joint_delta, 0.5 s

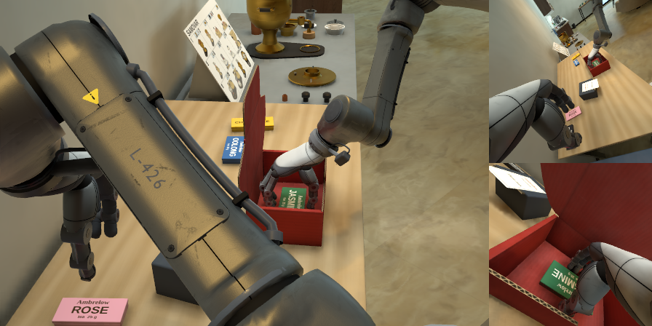R joints 55 75 -107 118 0 -47 111, 529 -330 802, 0 0 -100, 100 -2 0, 66, tips 12 9 134, 25 91 136, 7 91 136, -11 92 131. L joints 66 52 -35 86 101 -86 -35, 698 220 1125, 0 0 -100, -17 99 0, 51, tips 13 -17 134, 25 -84 135, 6 -85 135, -11 -85 131. Torso joints 761. Base. Camera 461 646 1493, 14 -85 -51, -99 -14 -4

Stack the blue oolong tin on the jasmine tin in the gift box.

R552544486561543487474499t500501500i500500500m500500500r500500500 L500500500500500500500501t500500500i500500500m500500500r500501500
